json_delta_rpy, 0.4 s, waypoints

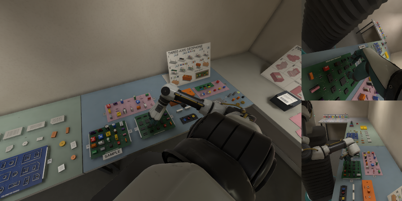R 292 -309 88, 16 8 -98, -28 96 3, 33, tips 15 23 125, 24 71 125, 6 71 125, -10 41 63, -22 40 56. Base. Head -41 52. Camera 46 -56 737, 47 -41 -78, -66 -75 0

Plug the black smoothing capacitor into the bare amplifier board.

{"arm": {"position": {"x": 54.3, "y": 7.5, "z": 7.8}, "rotation": {"roll": -0.8, "pitch": -0.2, "yaw": -40.4}, "grip": 0.36, "thumb": {"thumb_x": 0.1, "thumb_y": -1.1, "thumb_z": 0.1}, "index": {"index_x": 0.0, "index_y": 0.8, "index_z": 0.0}, "middle": {"middle_x": 0.0, "middle_y": 1.0, "middle_z": 0.0}, "ring": {"ring_x": 0.0, "ring_y": -0.4, "ring_z": 3.0}, "little": {"little_x": 0.0, "little_y": 0.0, "little_z": 2.0}}, "base": {"forward": -0.1, "left": 0.1, "turn_left": 0.0}}
